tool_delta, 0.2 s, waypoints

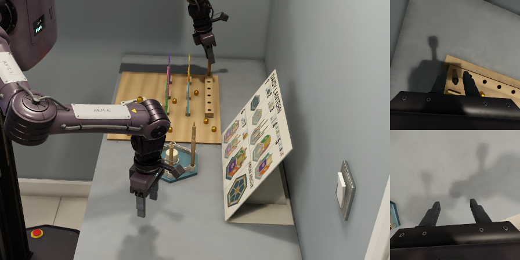R -80 1028 1148, -1 100 0, -37 0 -93, 64. L 103 1020 1977, 25 97 6, 25 0 -97, 34. Base. Camera 1123, 2 57 82, 100 -4 0

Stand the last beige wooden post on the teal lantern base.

R500500500 L496500509500500500500 B500500500
